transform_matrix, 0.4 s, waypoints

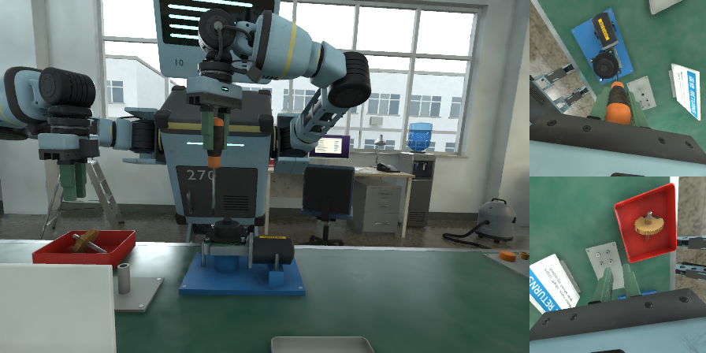R 435 -252 187, 1 0 -100, -100 2 -1, 19. L 440 35 300, -1 0 -100, 80 -60 0, 29. Base. Camera 995 107 318, -99 6 -15, 5 100 4
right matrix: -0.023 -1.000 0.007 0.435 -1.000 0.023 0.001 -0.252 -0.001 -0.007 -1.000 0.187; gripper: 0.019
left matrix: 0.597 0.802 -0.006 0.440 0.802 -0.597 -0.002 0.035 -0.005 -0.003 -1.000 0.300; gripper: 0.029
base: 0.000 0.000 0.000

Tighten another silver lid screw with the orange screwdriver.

right matrix: -0.023 -1.000 0.007 0.434 -1.000 0.023 0.001 -0.253 -0.001 -0.007 -1.000 0.187
left matrix: -0.218 0.976 -0.002 0.440 0.976 0.218 -0.005 0.049 -0.004 -0.003 -1.000 0.301; gripper: 0.000
